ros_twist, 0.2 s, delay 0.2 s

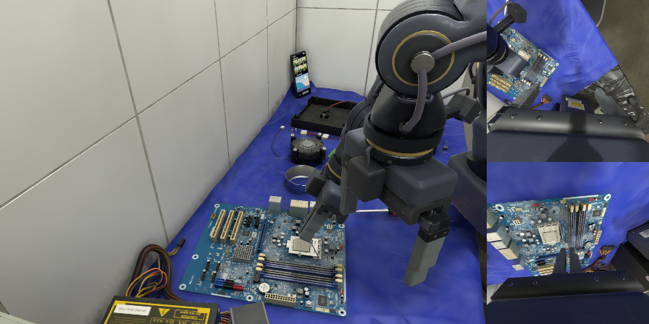R 469 -203 79, 44 -8 -89, 49 86 16, 6. L 475 -35 231, 0 0 -100, 0 100 0, 110. Camera 716 195 546, -26 -79 -56, -93 35 -5

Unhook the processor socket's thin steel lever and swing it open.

right_twist: {linear: {x: -0.072, y: 0.047, z: -0.010}, angular: {x: -0.23, y: 0.14, z: -0.16}}
right_gripper: {position: 0.000}
left_twist: {linear: {x: 0.000, y: 0.002, z: 0.000}, angular: {x: 0.00, y: 0.00, z: 0.00}}
left_gripper: {position: 0.110}
